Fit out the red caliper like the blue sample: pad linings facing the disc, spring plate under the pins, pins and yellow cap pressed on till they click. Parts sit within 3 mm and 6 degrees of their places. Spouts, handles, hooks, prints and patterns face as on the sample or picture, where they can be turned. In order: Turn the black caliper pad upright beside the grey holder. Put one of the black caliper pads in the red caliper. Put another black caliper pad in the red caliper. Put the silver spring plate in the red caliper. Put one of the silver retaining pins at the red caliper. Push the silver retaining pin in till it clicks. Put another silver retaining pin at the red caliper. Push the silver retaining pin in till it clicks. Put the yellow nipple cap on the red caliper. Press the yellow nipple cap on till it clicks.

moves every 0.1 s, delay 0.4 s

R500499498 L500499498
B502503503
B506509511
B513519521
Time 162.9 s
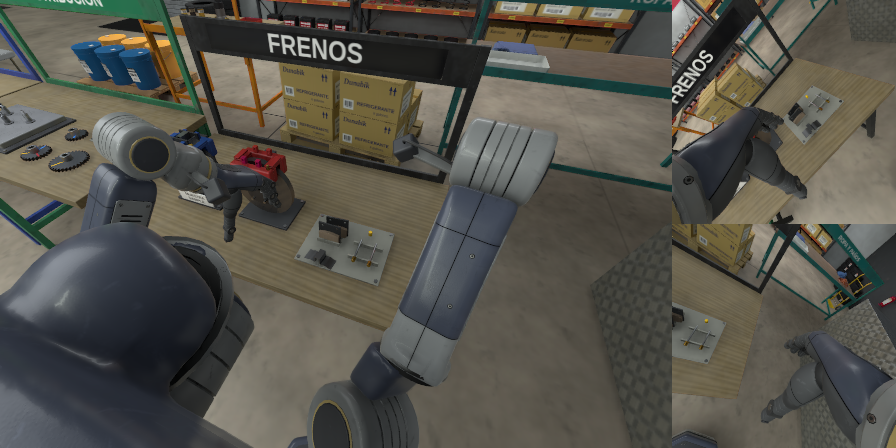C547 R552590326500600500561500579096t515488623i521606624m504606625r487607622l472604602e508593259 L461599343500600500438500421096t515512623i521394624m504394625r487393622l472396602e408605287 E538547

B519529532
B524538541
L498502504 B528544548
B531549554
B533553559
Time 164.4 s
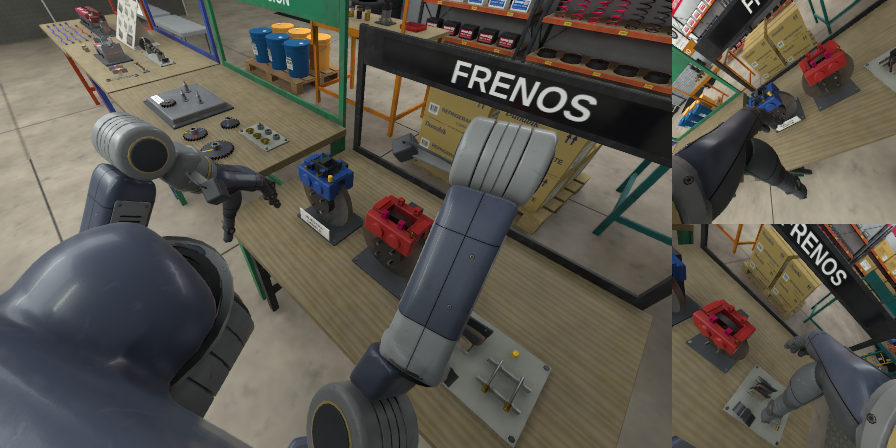C547 R552590325500600499561500579096t515488623i521606624m504606625r487607622l472604602e509593255 L461600343501600500438500421096t515512623i521394624m504394625r487393622l472396602e410605285 E538547

hold
hold
hold
hold
hold
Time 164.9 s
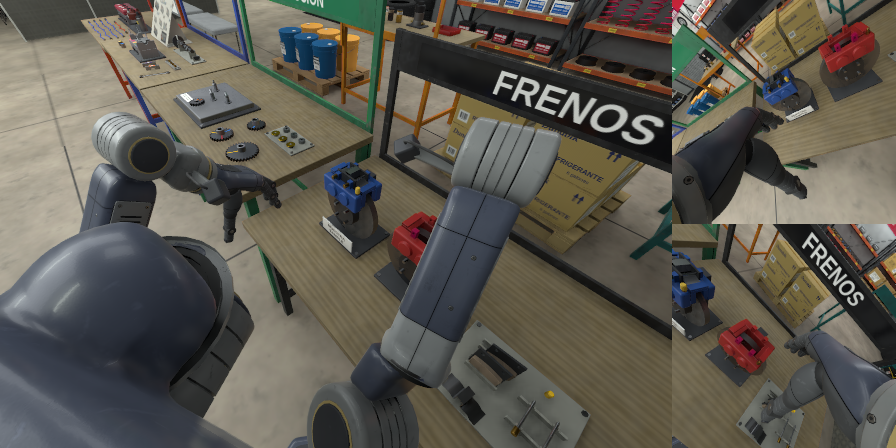C547 R552590325500600500561500579096t515488623i521606624m504606625r487607622l472604602e508593258 L461599342500600500438500421096t515512623i521394624m504394625r487393622l472396602e408605286 E538547

hold
hold
hold
hold
E495500
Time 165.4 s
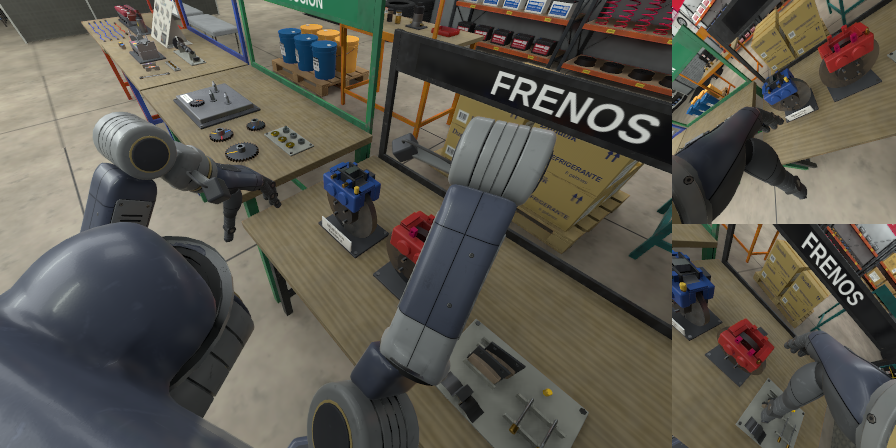C547 R552590326500600500561500579096t515488623i521606624m504606625r487607622l472604602e508593258 L461600343500600500438500421096t515512623i521394624m504394625r487393622l472396602e408605287 E538547

E474501
E442503
E410504
E390505
E389505
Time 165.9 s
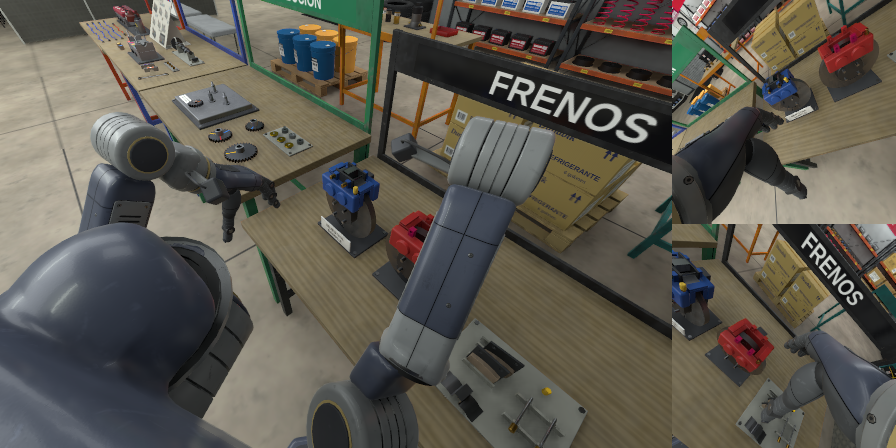C547 R550590326500600500560500580096t515488623i521606624m504606625r487607622l472604602e507593259 L459599343500600500439500420096t515512623i521394624m504394625r487393622l472396602e408605286 E537547

E407505
E440503
hold
hold
hold
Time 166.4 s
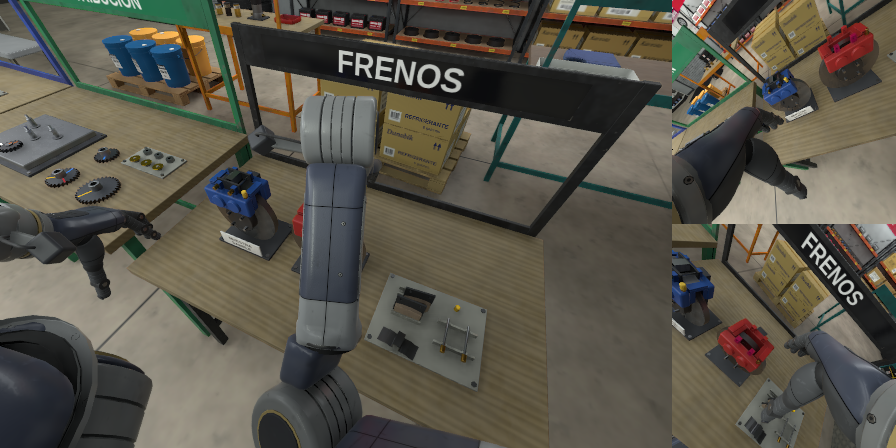C548 R498589339500600500516500599096t515488623i521606624m504606625r487607622l472604602e492592259 L410599310500600500484500401096t515512623i521394624m504394625r487393622l472396602e391605236 E509548

hold
hold
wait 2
R501498499
R499496500501498500500
R496493502502495500500e501499505
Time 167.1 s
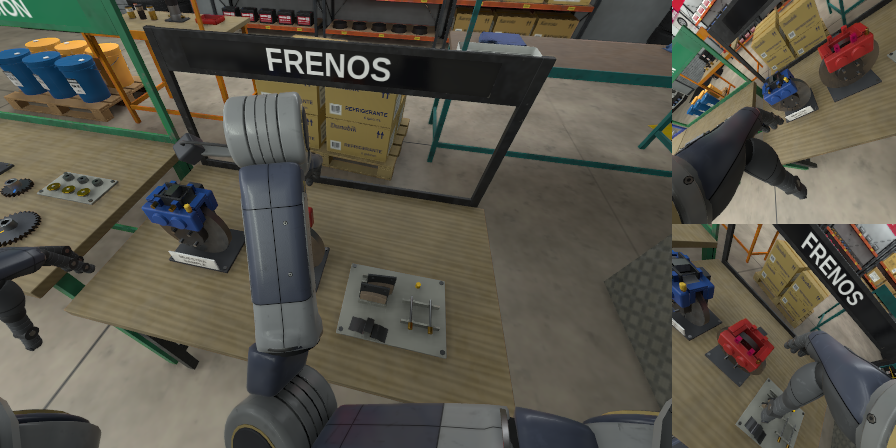C549 R481589337500600500500500600096t515488623i521606624m504606625r487607622l472604602e487592257 L399599296500600500499500400096t515512623i521394624m504394625r487393622l472396602e391605219 E500549

R493489503503492500500e502500509
R491484504505490500500e503499511
R488480505506488500500e503498512
R486477505507485499500e504497515
R484475504508482498500e505498518
R483473504510480497500e506497520
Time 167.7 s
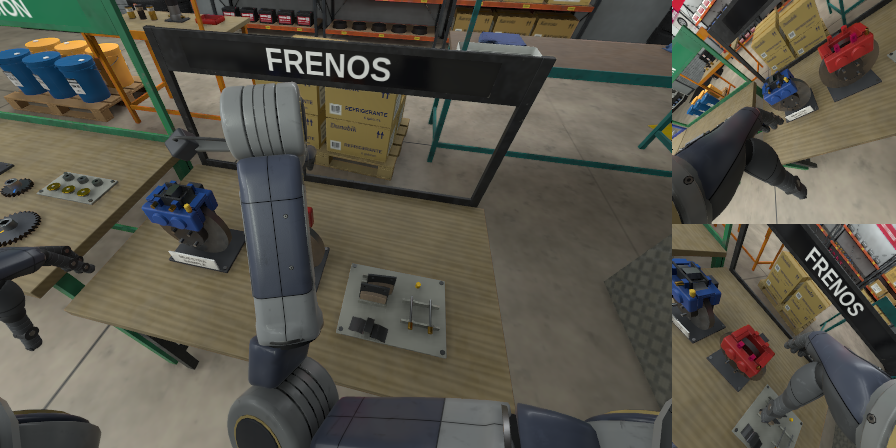C549 R479585339500600503492497600096t515488623i521606624m504606625r487607622l472604602e488592259 L399599296500600500499500400096t515512623i521394624m504394625r487393622l472396602e391604219 E500549

R482472503511478495500e508497521
R481472501512476493500e510496523
R480473499513475491500e512496525
R480475498514474489500e514495527
R481479496514472486500e516495528
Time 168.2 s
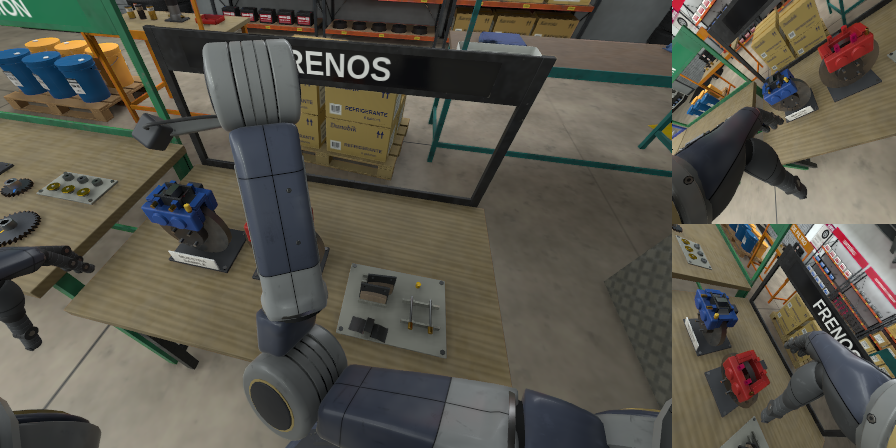C549 R470572342501598519460483590096t515488623i521606624m504606625r487607622l472604602e490590268 L399599296500600500499500400096t515512623i521394624m504394625r487393622l472396602e391604219 E500549

R482485495514471484500e519494529
R484491494514470482500e521494529
R486498494514470479500e524493529
R489506494512470477500e527492529
R493515495510470476500e529491528
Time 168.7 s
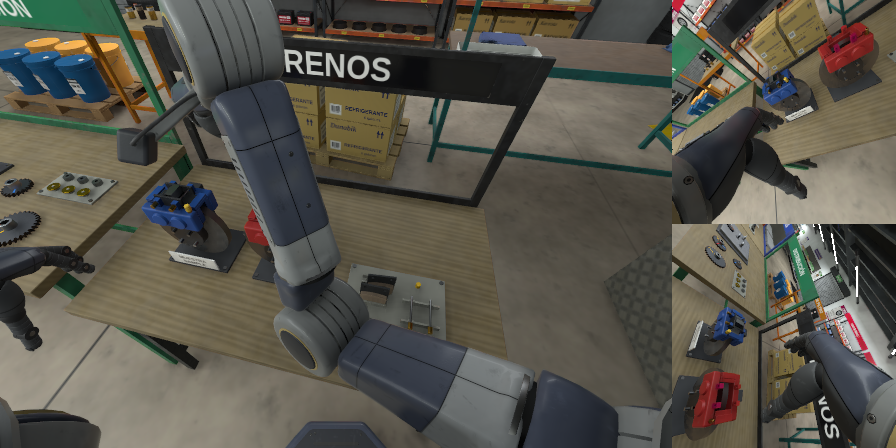C549 R458559343507589545418479554096t515488623i521606624m504606625r487607622l472604602e497587282 L399599296500600500499500400096t515512623i521394624m504394625r487393622l472396602e391604219 E500549

R498523497507470474500e530491526
R504530499505471473500e532489525
R511536501502472474500e534489523
R518541503498473474500e536490520
R525545505495474475500e537489518
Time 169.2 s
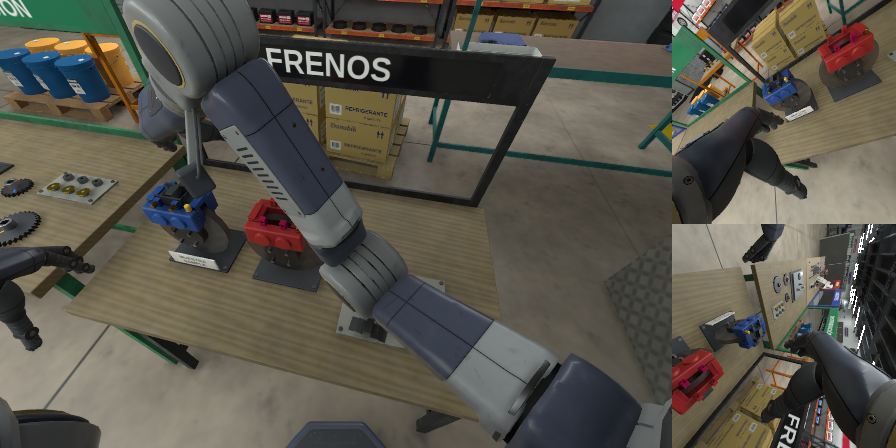C549 R452562341509572569401513499096t515488623i521606624m504606625r487607622l472604602e511583297 L399599296500600500499500400096t515512623i521394624m504394625r487393622l472396602e391605219 E500549

R531547505492476477500e538488516
R537546505489478479500e538488513
R542545504486480481500e537488510
R546543502483483484500e536487508
R549539500482485487500e534487506
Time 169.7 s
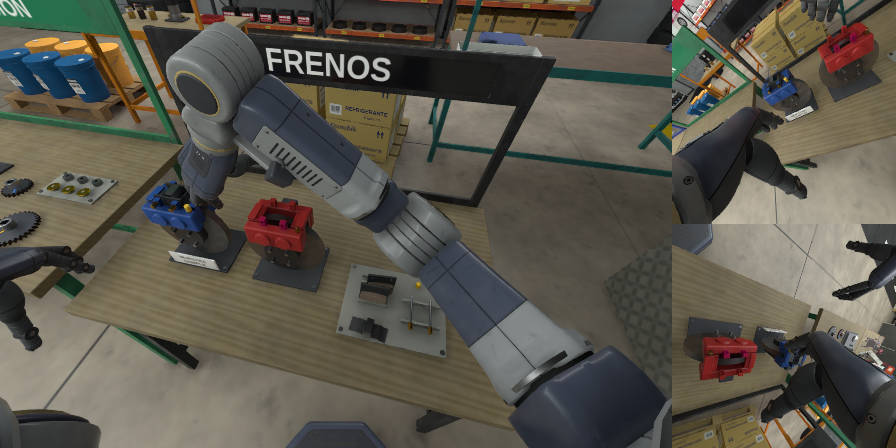C549 R460583343507569572431556454096t515488623i521606624m504606625r487607622l472604602e529578309 L399599295500600500499500400096t515512623i521394624m504394625r487393622l472396602e391605219 E500549

R550535499481488490500e534488503
R550531498481491493500e532489501
R549528496481493496500e529491500
R546523495481495498500e527491498
R543519494483497500500e524490498
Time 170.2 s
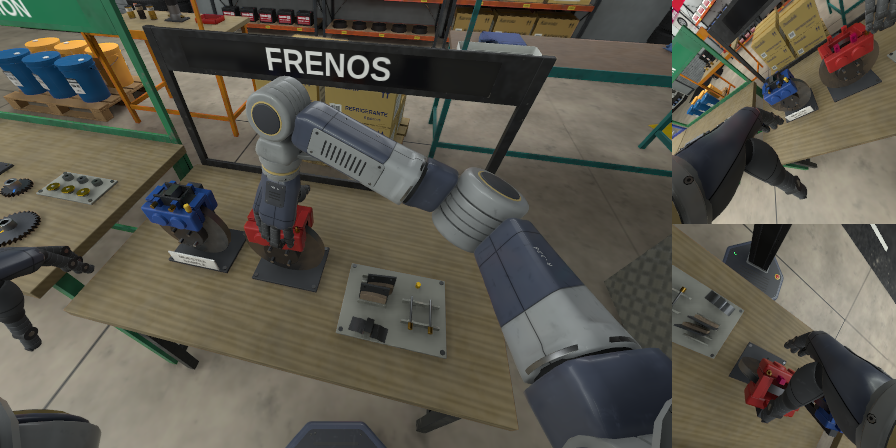C549 R484607345509584553471553421096t515488623i521606624m504606625r487607622l472604602e550571314 L399599295500600500499500400096t515512623i521394624m504394625r487393622l472396602e391605218 E500549

R540516494485499502500e523492497
R536513494486500503500e522492495
R532510494488501503500e516492497
R528508495490502503500e515494496
R524506496492502504500e514496496
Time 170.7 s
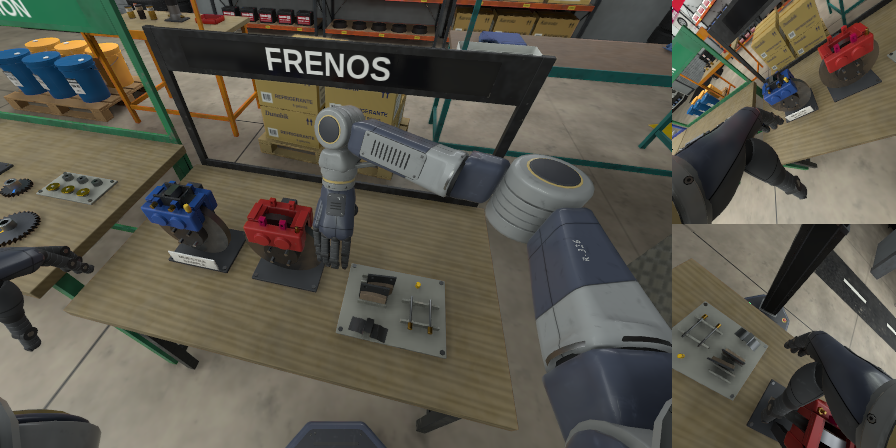C549 R508621342509597524482525405096t515488623i521606624m504606625r487607622l472604602e566565314 L398599295500600500499500400096t515512623i521394624m504394625r487393622l472396602e391605218 E500549

R520504496494502503500e511496497
R515503497495502503500e507497499
R511502497497501502500e504498499
R507501498498501501500e503500499
hold
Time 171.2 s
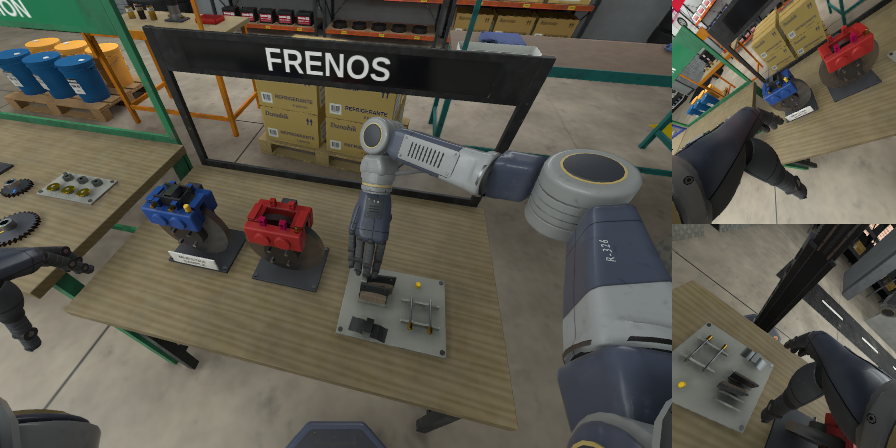C549 R523627339502600504479505402096t515488623i521606624m504606625r487607622l472604602e576562311 L398599295500600500499500400096t515512623i521394624m504394625r487393622l472396602e391605218 E500549

R501500499500500500500
hold
hold
hold
hold
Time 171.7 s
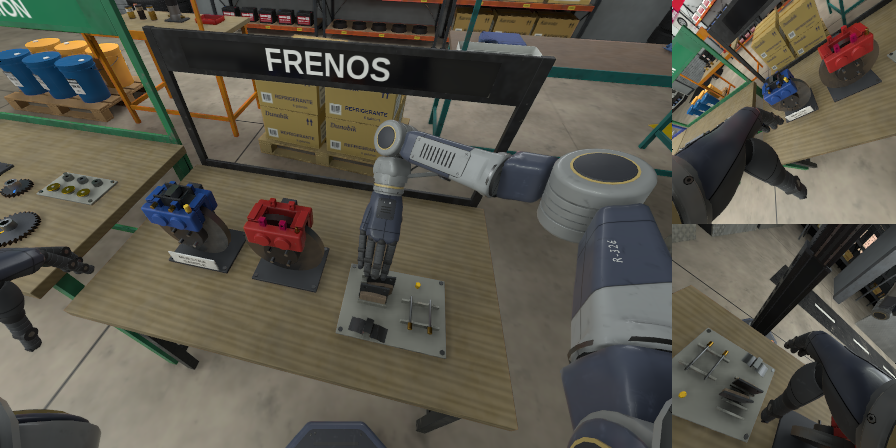C549 R527628338500600500477500403096t515488623i521606624m504606625r487607622l472604602e579561310 L398599295500600500499500400096t515512623i521394624m504394625r487393622l472396602e391605218 E500549

R501499498
hold
R501499498
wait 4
Ri501500500m501500500r500484501l500495502
Ri502500500r500456492l502471507
Ri502500500m502500500r502438465l506442491
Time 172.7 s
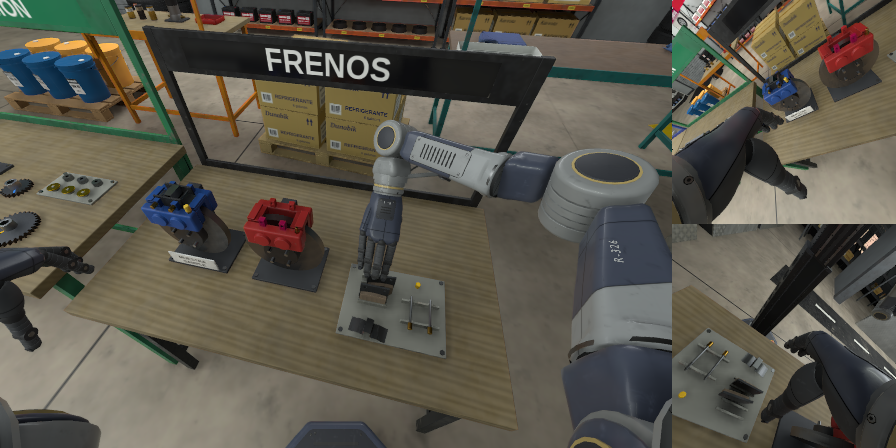C549 R527628338500600500477500403096t515488623i521606624m504606625r487607622l472604602e579561310 L398599295500600500499500400096t515512623i521394624m504394625r487393622l472396602e391605218 E500549

Rr503453448l507442463
Rr502479458l505468455
Rl501493470
Rl500500490
Rt500502501i501496501m500497500r500501496l500500494
R501502499t500511501i501486501m500489500 L501500506500503500500
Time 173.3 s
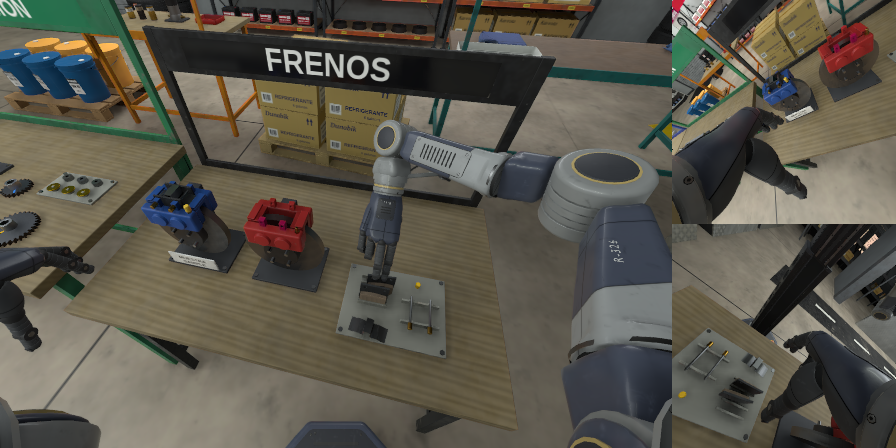C549 R527628338500600500477500403096t515488623i523606624m506606625r489543589l478546593e579561310 L398599295500600500499500400096t515512623i521394624m504394625r487393622l472396602e391605218 E500549

R501505499t500511501i500486501m500488500 L501501515501508499500
R501507499t500513501i500489500m500488500r500500499 L500503524502516498500
R501507499t500512500i500489500m500488500 L499504529503523498500
R501507499t500512500i500489500m500488500 L500504530504527498500e491497526
R501506499t500511500i500489500m500488500 L500505530504529498500e492497529
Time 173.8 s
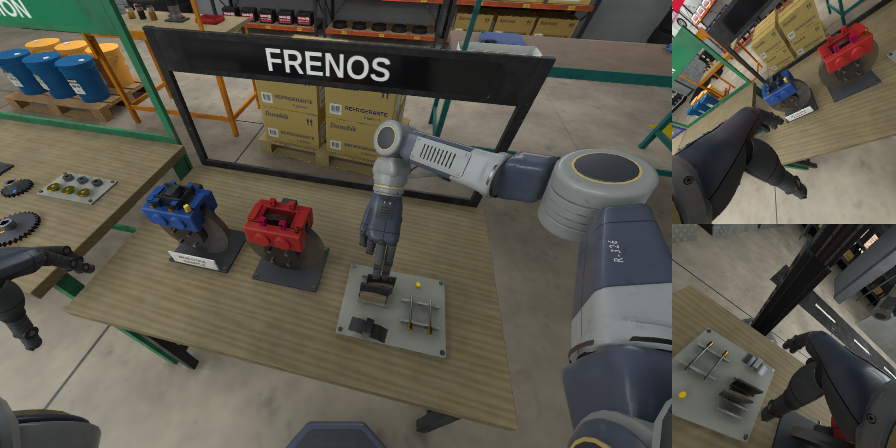C549 R527628338500600500477500403094t515491624i524599626m506602625r490540567l478539560e579561311 L398599297500600500498500400096t515512623i521394624m504394625r487393622l472396602e391605219 E500549

R501507499t500511500i500488500m500488500 L500507530504529498500e492495530
R501509499t500510500i500488500m500488500 L500509530505528499500e493493530
R501512498t500510500i500487500m500488500 L500512528506528499500e495494530
R501513498t500510500i500494500m500488500 L500516526506529499500e493488525
R501513499t500510500i500494500m500495500 L500521520506528500500e494488522
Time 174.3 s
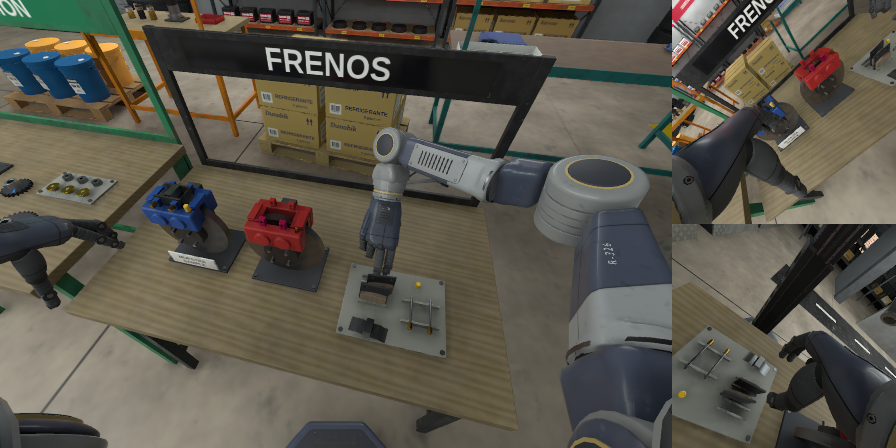C549 R527632338500600500477500403055t515511625i524580626m506582625r490540566l478539559e579563310 L398601312505600504457506410096t515512623i521394624m504394625r487393622l472396602e386603231 E500549

R502513499t500504500i500496500m500495500 L500524514506526500500
R502514499t500505500 L501523508505520500500
R501514499t500503499i500497499m500498499 L501520503503513500500
R501513498t501511497i499495498m500495498r500500498l501501499e494505502 L501512500502506501500
R501513498t500502500i500501500m500499500r501500500l501500500
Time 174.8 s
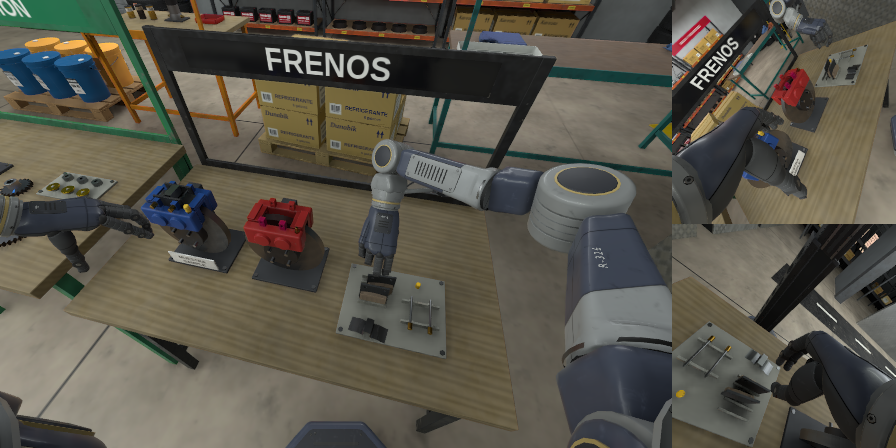C549 R527638337500600500477500403024t515526625i524565626m506565626r490540566l478539559e578567310 L398610327511599509417514446096t515512623i521394624m504394625r487393622l472396602e383597245 E500549

R501513499i500502501r500500501
R501513499r500500501 L501499499500500500500
R501513499 L501499499
R501513499
R501512499
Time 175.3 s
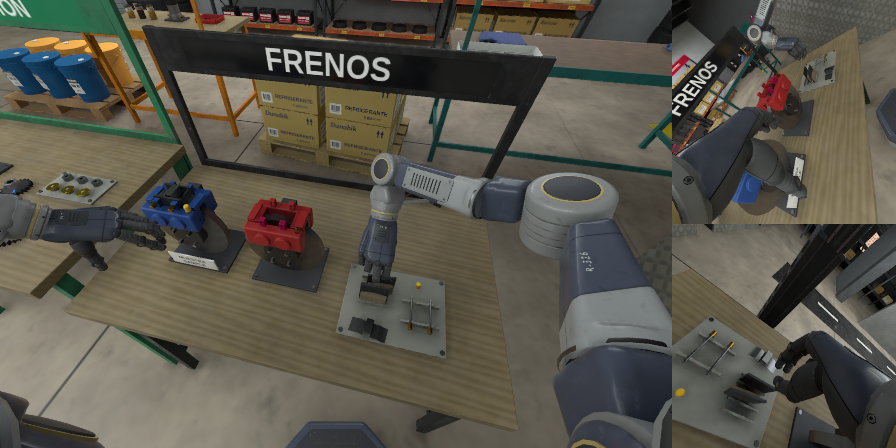C549 R528646337500600500477500403009t516535623i523559625m506560624r490540565l479539559e577570310 L398618330513598511408516466096t515512623i521394624m504394625r487393622l472396602e384598250 E500549

R501510498
R501508499
R501507499
R500506499
R500505499
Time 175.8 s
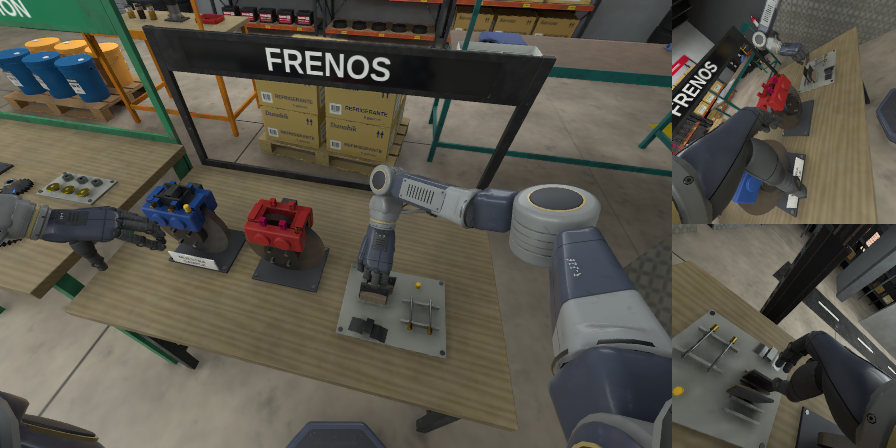C549 R528653337500600500477500403015t515532625i524562626m506561625r490540566l479539559e575575310 L398618330513598511408516466096t515512623i521394624m504394625r487393622l472396602e384598250 E500549

R501505499
R501505499e496501501
R501504498e496500501
R501501499
hold
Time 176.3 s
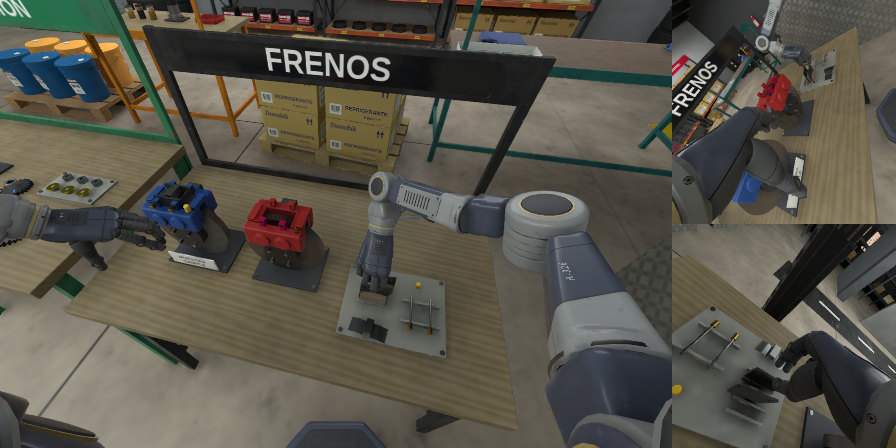C549 R527657337500600500477500403015t515532625i524562626m506561625r490540566l479539559e573577310 L398618330513598511408516466096t515512623i521394624m504394625r487393622l472396602e384598250 E500549

hold
hold
hold
hold
L502498498
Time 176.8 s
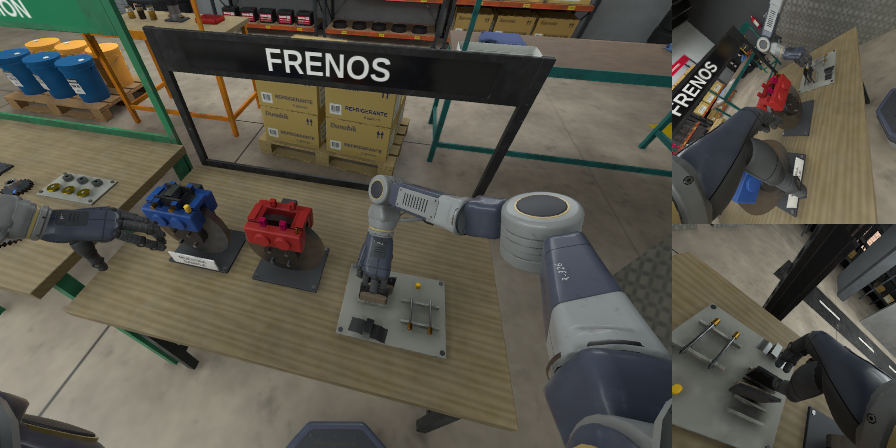C549 R527659337500600500477500403015t515532625i524562626m506561625r490540566l479539559e573578310 L398619330513598511408516466096t515512623i521394624m504394625r487393622l472396602e384598250 E500549

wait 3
R499505497
R498511496
R498514497
R500513499t500502500i500498500
R501510498t500506499i500496499m500498499r500500499
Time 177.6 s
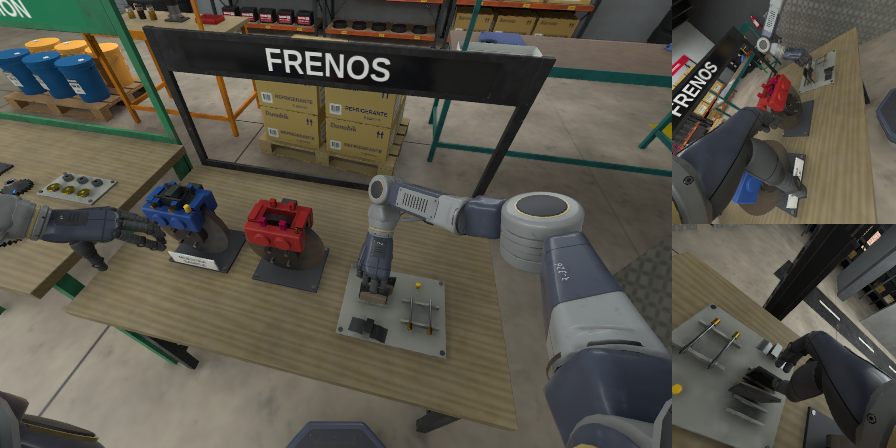C549 R527660337500600500477500403015t515532625i524562626m506561625r490540566l479539559e573578310 L398618330513598511408516466096t515512623i521394624m504394625r487393622l472396602e384598250 E500549

R501506499t500502500i500498500m500499500r500500499
Rr499500500e499506498
Ri500501500r500500501e501512496
Rt500499500e502516494
Re500516494
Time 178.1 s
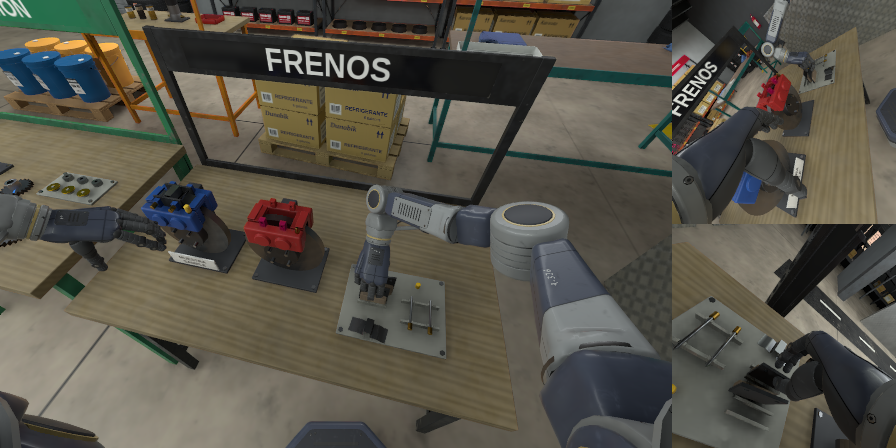C549 R527666337500600500477500403010t515535624i524559625m506560625r490540566l479539559e570582310 L398618330513598511408516466096t515512623i521394624m504394625r487393622l472396602e384598249 E500549

R501500498e499517493
Rt500504500i500497500m500497500e498515494
R501500499t500503500i500495500m500495500
R501500500t499500500i500495500
R501499501t500499500i500495500m500495500
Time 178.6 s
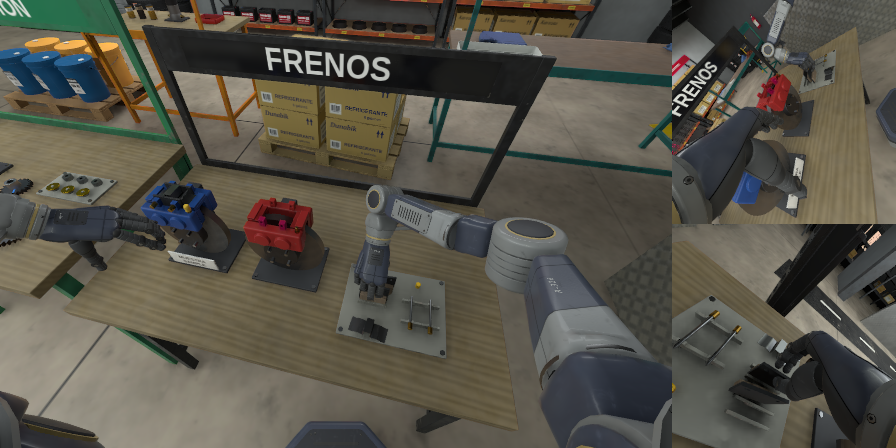C549 R526666337500600500477500403012t515533625i524560625m506560625r490540567l479539559e571588308 L398618330513598511408516466096t515512623i521394624m504394625r487393622l472396602e384598250 E500549

Ri500495500m500495500
R501497500t500501500i500497500m500497500
R501495499t500507499i499498499m500499499r500500499
R501486499t501513496i499497498m500497497r500500497l500500498
R501476499500501500500t502516494i498494497m500495496
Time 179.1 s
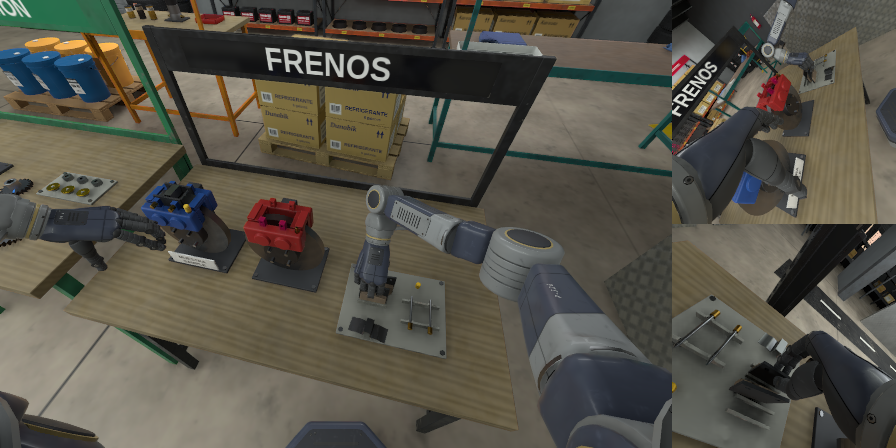C549 R527666337500600500477500403004t515535625i524554626m506554625r490540567l479539559e571592306 L398618330513598511408516466096t515512623i521394624m504394625r487393622l472396602e384598250 E500549

R499465499500510500500t501514495i498493497r500500497l501500497e516487501
R498458500500520500500i498492497m499492497r500500497e522487499
R496459501500527499500r500500497l501501497e524490495
R494463501499531499500r500500497e523493493
R492466502499532499500r500500497l500500498e522495491
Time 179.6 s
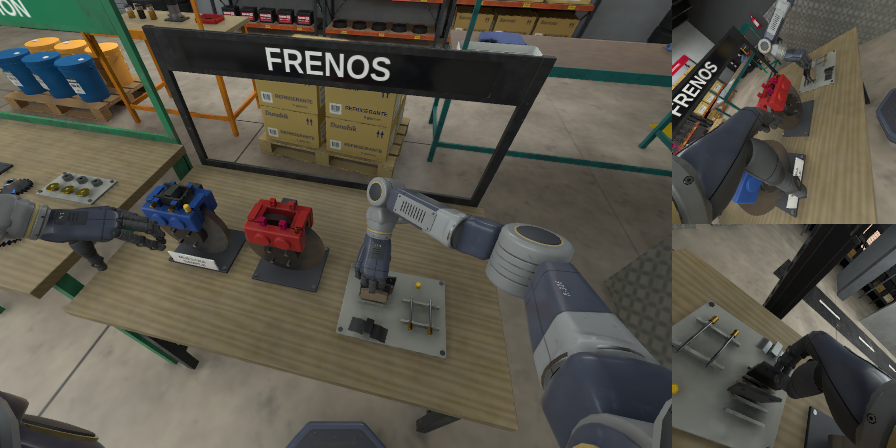C549 R526659337500600500475500403000t515538624i524553625m507554625r490540564l479539558e573590306 L398618330513598511408516466096t515512623i521394624m504394625r487393622l472396602e384598249 E500549

R490467503500532499500m500494496r500500497l500500498e519498491
R488468504500533499500
R487468504500533499500
R486469504500533498500r499501498l500501499
R485470505501532498500
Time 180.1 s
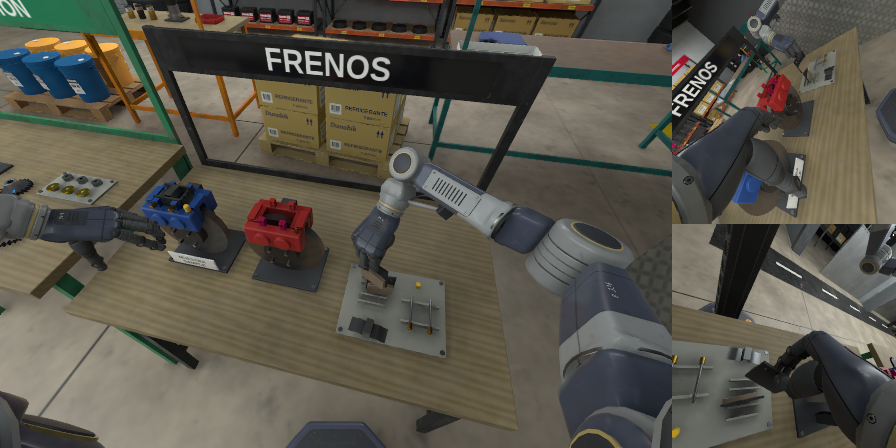C549 R523639339502600499429501430000t515537624i523553625m506553625r491540560l479539554e586585303 L398618330513598511408516466096t515512623i521394624m504394625r487393622l472396602e384598249 E500549

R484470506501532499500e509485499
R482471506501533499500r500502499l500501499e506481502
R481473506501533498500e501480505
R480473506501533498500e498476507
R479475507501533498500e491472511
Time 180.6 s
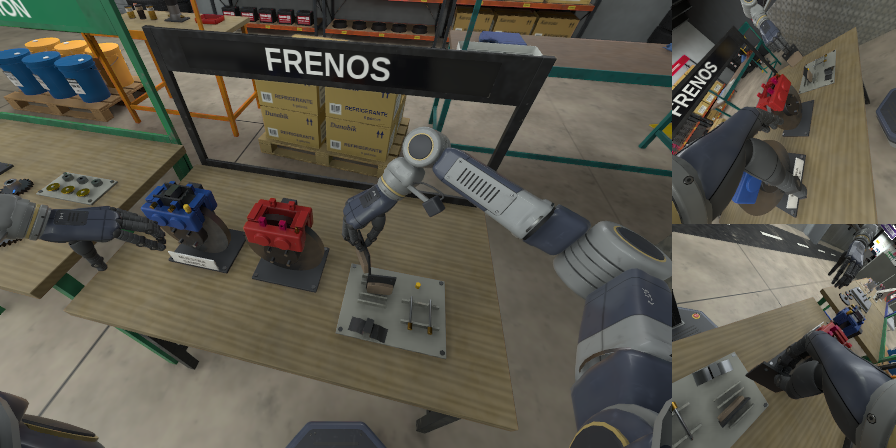C549 R515623342504600498402504483000t515537624i523553625m507553625r490541557l479541552e593582299 L398618330513598511408516466096t515512623i521394624m504394625r487393622l472396602e384598250 E500549

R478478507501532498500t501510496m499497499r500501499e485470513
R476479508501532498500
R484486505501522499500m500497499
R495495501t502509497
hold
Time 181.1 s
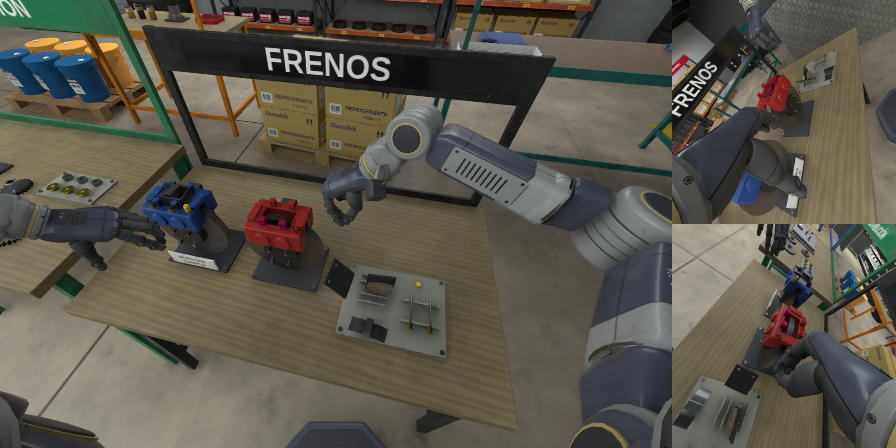C549 R504608346507600497410507543000t515542623i523550624m506550623r490542556l478541551e594569303 L398618330513598511408516466096t515512623i521394624m504394625r487393622l472396602e384598250 E500549

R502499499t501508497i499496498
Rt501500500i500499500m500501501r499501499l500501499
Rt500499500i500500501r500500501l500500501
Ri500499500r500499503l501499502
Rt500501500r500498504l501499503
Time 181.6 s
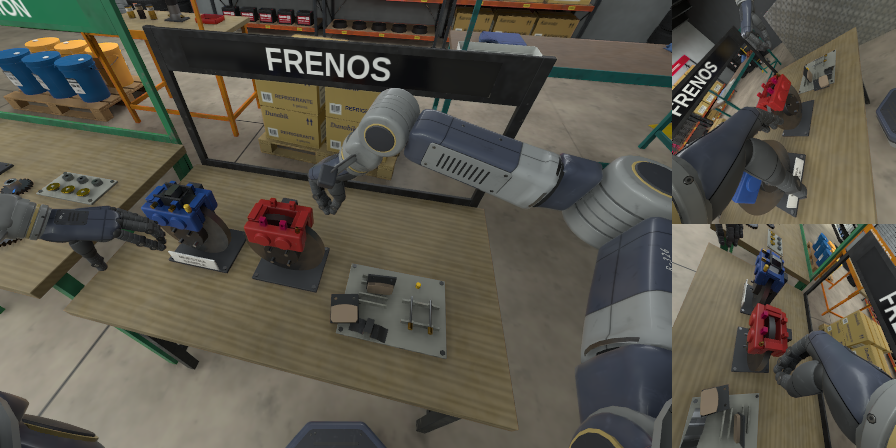C549 R498604348507600496424508564000t515542623i523550624m506550624r490543556l478541551e588561306 L398618330513598511408516466096t515512623i521394624m504394625r487393622l472396602e384598250 E500549

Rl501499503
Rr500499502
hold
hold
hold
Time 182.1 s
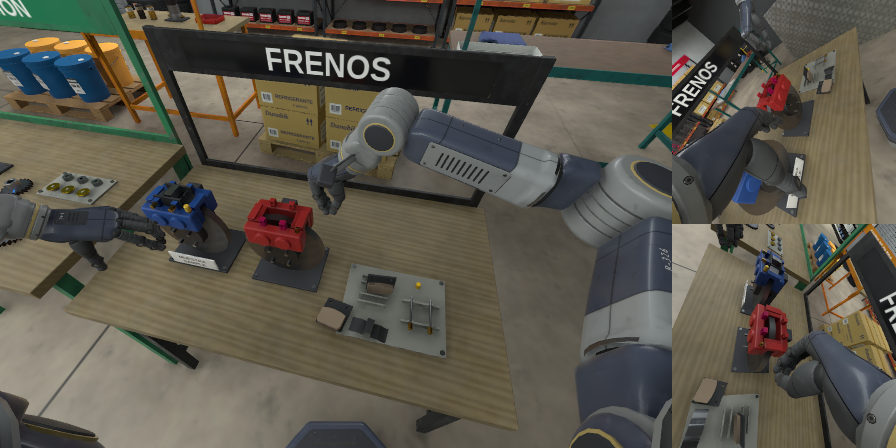C549 R498604348507600496423508564000t515540623i523551625m506551624r490542559l479541553e588561307 L398618330513598511408516466096t515512623i521394624m504394625r487393622l472396602e384598250 E500549

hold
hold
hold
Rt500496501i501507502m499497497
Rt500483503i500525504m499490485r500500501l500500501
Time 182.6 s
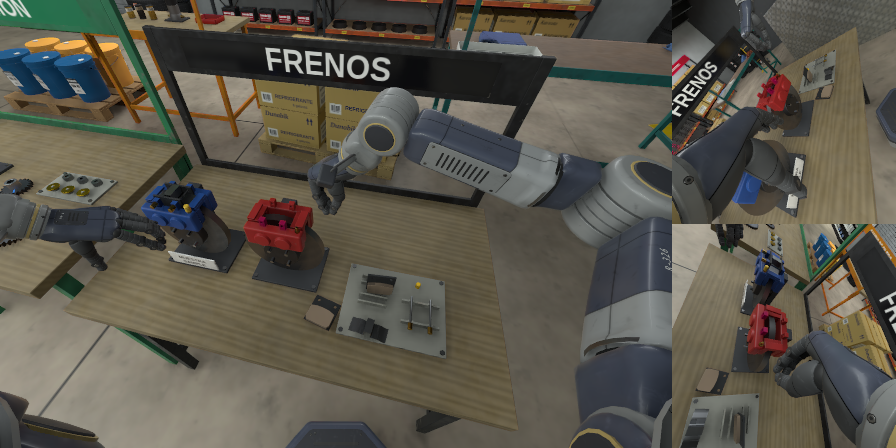C549 R498604348507600496423508564000t515541623i523551625m506551625r490541560l479540554e588561307 L398618330513598511408516466096t515512623i521394624m504394625r487393622l472396602e384598250 E500549

Rt499465503i498540502m499487467r500500502l500500502
Rt500457500i493539499m501495458r500499505
Rt500467498i493530496m501503468r500499505l500500502
Rt501479496i495517496r500499503l500500502
Ri497508497m500502495r500500502
Rm500501498l500500501
hold
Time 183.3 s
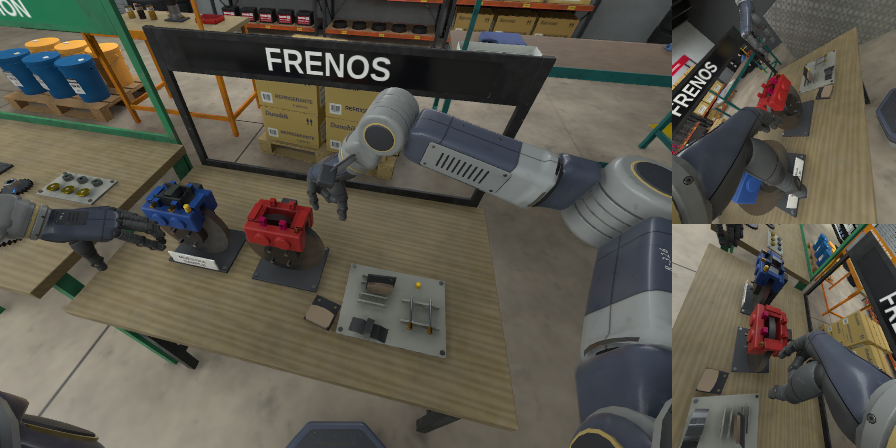C549 R498604348507600496423508564039t514509627i522589628m506538591r490541562l478540556e588561307 L398618330513598511408516466096t515512623i521394624m504394625r487393622l472396602e384598250 E500549

Rl500499501
Rt500499500
hold
Rl501500501
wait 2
R504506490t500504501i500494501
R508513480498499501500t500512502i500489502
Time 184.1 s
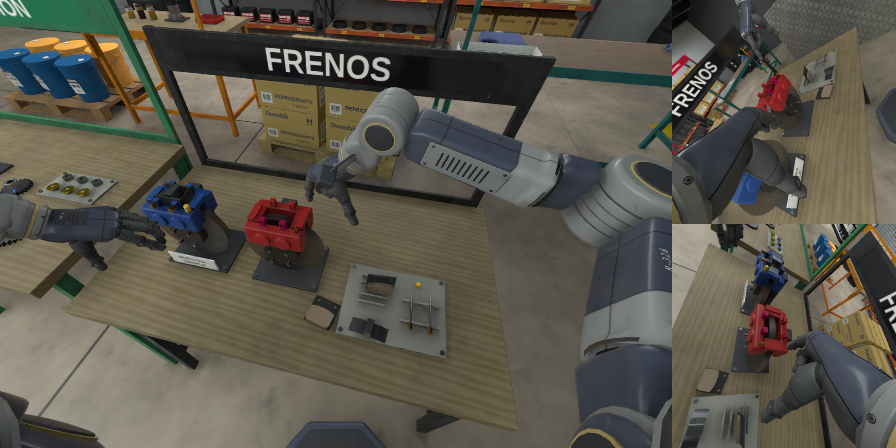C549 R498604348507600496423508564072t515487623i516606624m506544574r490540566l478539559e588561307 L398618330513598511408516466096t515512623i521394624m504394625r487393622l472396602e384598250 E500549

R509524472494498504500t500512501i500490501
R508533469491496507500t500505501i500494501e519529486
R503542471490495508500e514534486
R498547477490495508500i499499500e507538487
R493549483489496508500e500541488
R491551488489496508500t500501499e494541489
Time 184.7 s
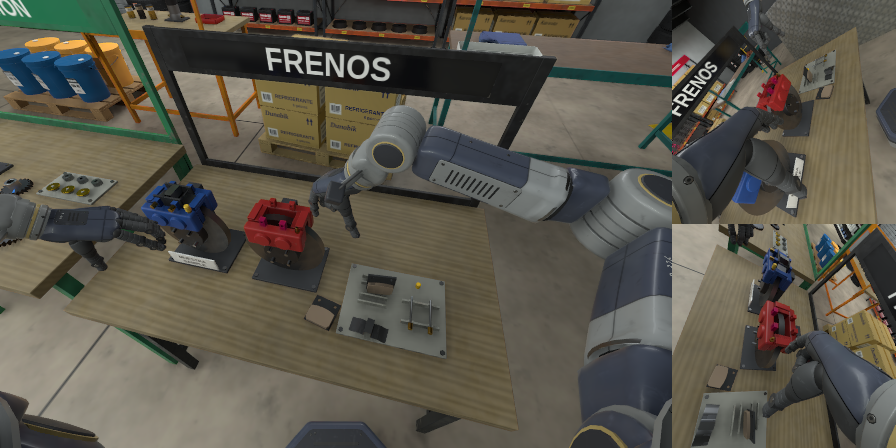C549 R500610341505600492422509562058t515496624i516596625m506544574r490540567l479539560e592566304 L398618330513598511408516466096t515512623i521394624m504394625r487393622l472396602e384598250 E500549

R491552492490495509500t500502499e490540489
R491552495491495509500t499503499e486539489
R491552498491496509500t500502500i501496500r500500499e481538489
R491552499490496509500t500501500i501500500e477536489
R493551501491496509500i500501500e473532491
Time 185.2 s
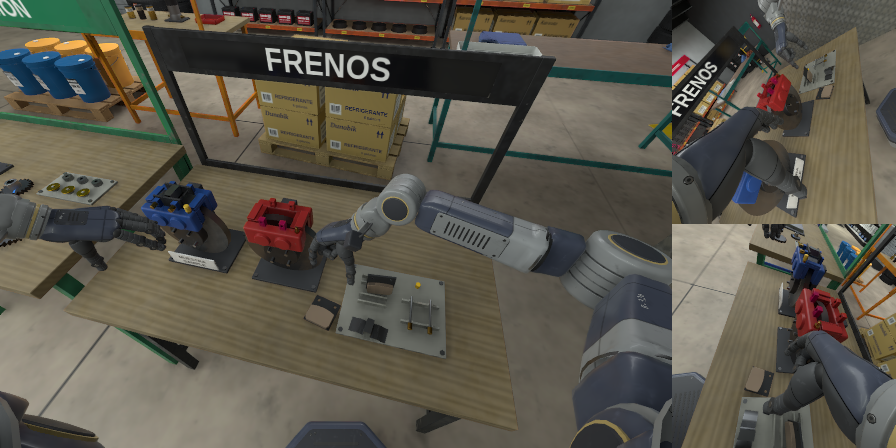C549 R498635329492596472416508554056t515497625i515593625m506544574r490540567l479539560e595587297 L398618330513598511408516466096t515512623i521394624m504394625r487393622l472396602e384598250 E500549

R496549501492497508500e472527493
R499539500495498506500e478518495
R501527499
R501513499
R501504499
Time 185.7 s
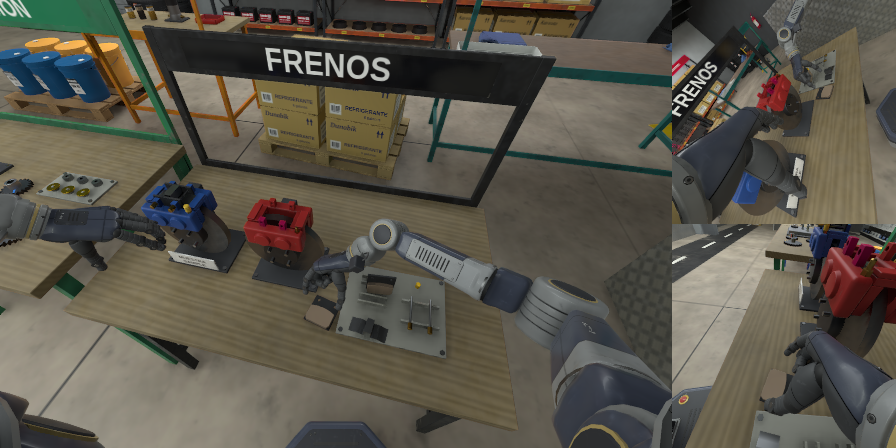C549 R492663328479586454411503545053t515500624i515593625m506544574r490540566l479539560e584606291 L398618330513598511408516466096t515512623i521394624m504394625r487393622l472396602e384598250 E500549

hold
hold
hold
hold
hold
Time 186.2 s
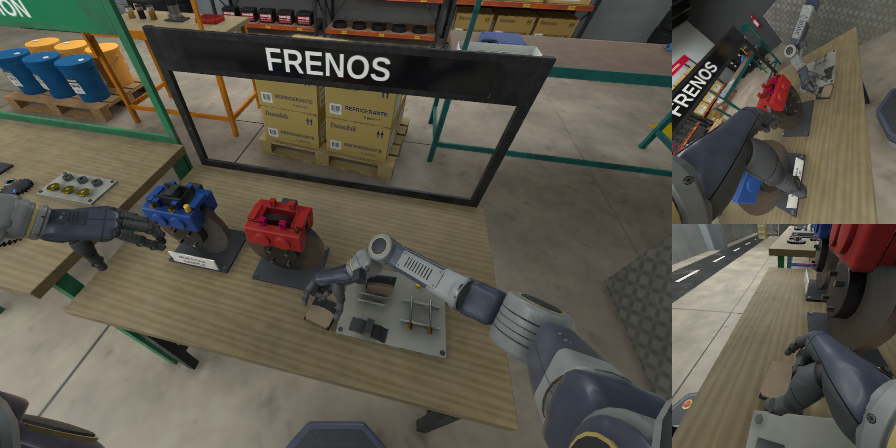C549 R491676328476583450410500543053t515500624i515593625m506544574r490540566l479539560e577612289 L398618330513598511408516466096t515512623i521394624m504394625r487393622l472396602e384598250 E500549

R501498500
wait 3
R500505499
R499511499
R499512499
R500511499
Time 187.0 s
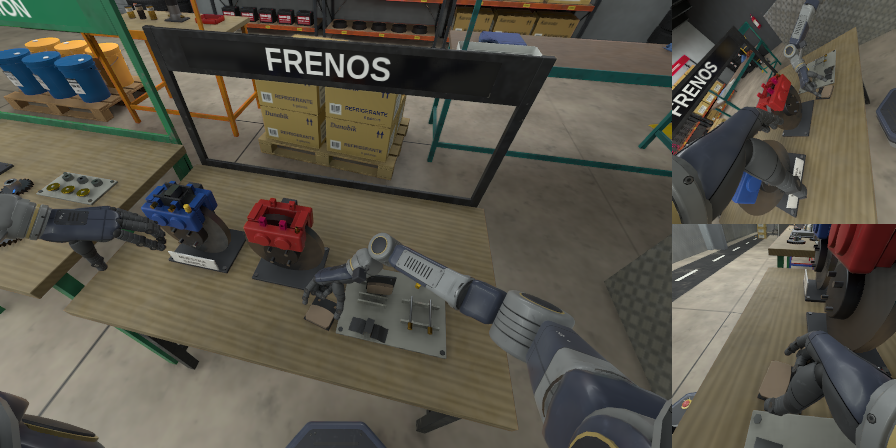C549 R491676328476583450410500543053t515500624i515593625m506544574r490540566l479539560e577612290 L398618330513598511408516466096t515512623i521394624m504394625r487393622l472396602e384598250 E500549

R501509499
R501506499
R501504500
R501503499t499505500i500495500
Rt499505500
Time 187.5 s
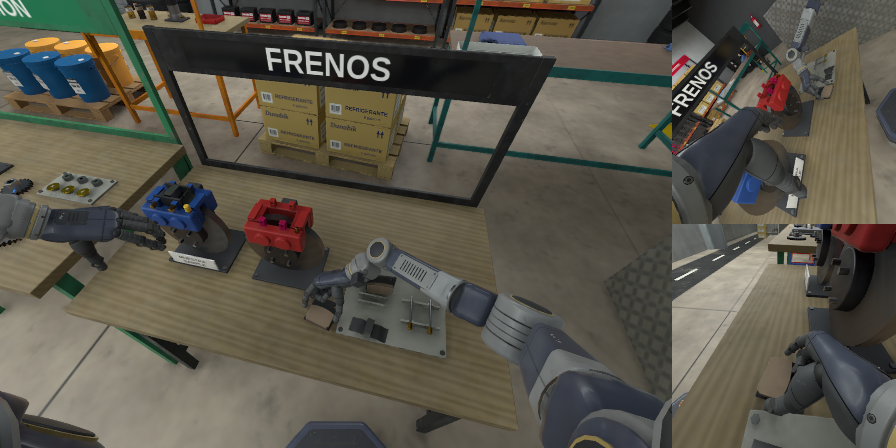C549 R491681328476583450410500543053t515500624i515593625m506544574r490540566l479539560e575613289 L398618330513598511408516466096t515512623i521394624m504394625r487393622l472396602e384598250 E500549

Rt499505500i500495500
Rt500499500i500495500
Rt500501500i500499500
Rt500509500i500492500m500500499r500500499l500500499
Ri501494500m500500498r500500498l500500498
